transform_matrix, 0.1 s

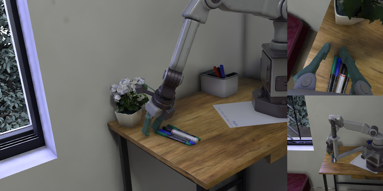R 457 227 19, 40 -30 -87, -59 -81 0, 28. Camera 277 1151 460, 20 -92 -33, -98 -18 -8
matrix: 0.701 -0.590 0.401 0.457 -0.511 -0.807 -0.296 0.227 0.498 0.003 -0.867 0.019; gripper: 0.028

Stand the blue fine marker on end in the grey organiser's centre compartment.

matrix: 0.701 -0.589 0.401 0.446 -0.510 -0.808 -0.295 0.235 0.498 0.002 -0.867 0.019
